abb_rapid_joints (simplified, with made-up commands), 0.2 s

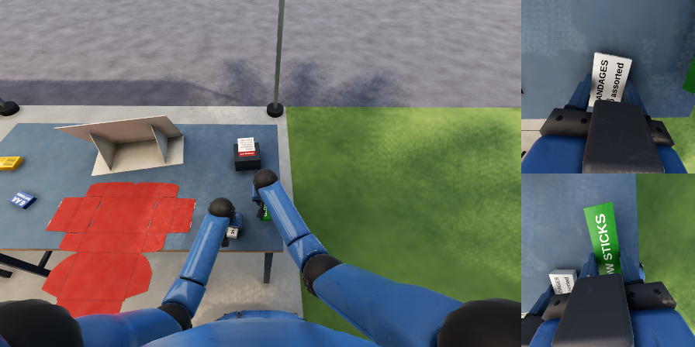R joints -24 21 70 -6 -80 25, 565 -19 844, 21 -1 -98, 0 -100 1, 41. L joints -15 2 88 -1 -78 4, 483 113 805, 21 -3 -98, -18 -98 0, 57. Torso joints 756. Base. Head 0 54. Camera 104 0 1672, 59 0 -81, 0 -100 0
T_ROB_R: MoveAbsJ [-24.5,20.8,70.3,-5.7,-80.5,24.9], v10, fine, tool0;
T_ROB_R: g_MoveTo 40.9;
T_ROB_L: MoveAbsJ [-14.9,2.3,88.0,-1.2,-78.4,4.5], v10, fine, tool0;
T_ROB_L: g_MoveTo 56.5;
Set_torso [755.8];
Set_base [0.0,0.0,0.0];
Set_head [-0.1,54.0];

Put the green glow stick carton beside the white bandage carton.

T_ROB_R: MoveAbsJ [-24.4,21.8,63.2,-5.6,-74.2,25.5], v200, fine, tool0;
T_ROB_R: g_MoveTo 36.1;
T_ROB_L: MoveAbsJ [-15.0,2.2,87.7,-1.2,-77.9,4.5], v20, fine, tool0;
T_ROB_L: g_MoveTo 51.8;
Set_base [-0.2,0.0,0.0];
Set_head [0.0,54.0];
